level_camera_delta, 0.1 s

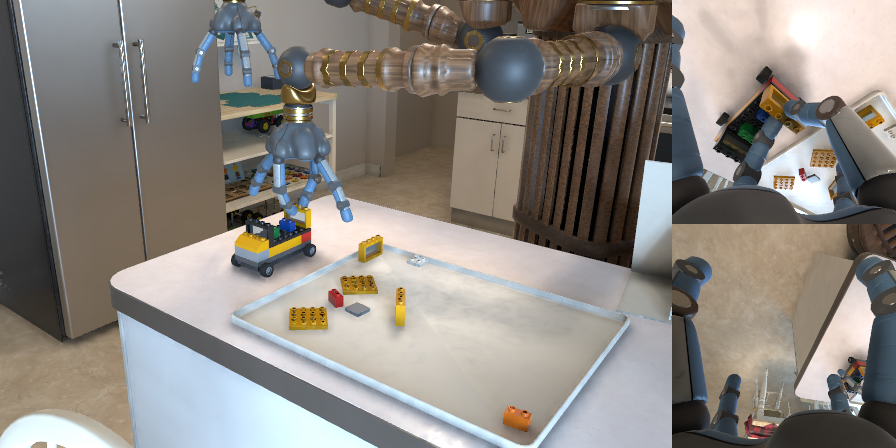R -256 207 1683, 0 100 0, 37 0 -93, 195, tips 0 -110 179, 109 0 179, 0 109 179, -109 0 179. L -77 422 1255, -2 100 -1, 62 2 78, 9, tips 0 13 178, 130 0 169, 0 -15 179, -130 0 169. Base. Camera 1439, 0 35 94, 100 -1 0

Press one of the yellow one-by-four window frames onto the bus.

R500500500r500500500 L500502500500500500491t500472478i492500504m500542466r508500504 B500500500
